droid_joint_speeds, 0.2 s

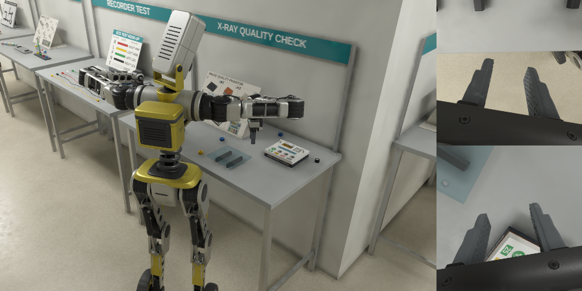R joints 92 76 -108 124 -99 77 122, 341 -310 92, 1 0 -100, 96 29 1, 48. L joints 100 65 -112 98 -87 77 -12, 440 355 115, 0 0 -100, -69 -72 0, 38. Torso joints 478. Base. Camera -1293 -584 984, 84 23 -49, 27 -96 0

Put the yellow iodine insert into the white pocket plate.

[0.18, -0.76, -0.17, 0.49, -0.05, -0.01, 0.64, 0.56, 0.02, 0.02, 0.06, 0.02, 0.01, 0.08, 0.00, 0.66, -0.024, 0.000, 0.000, 0.00]
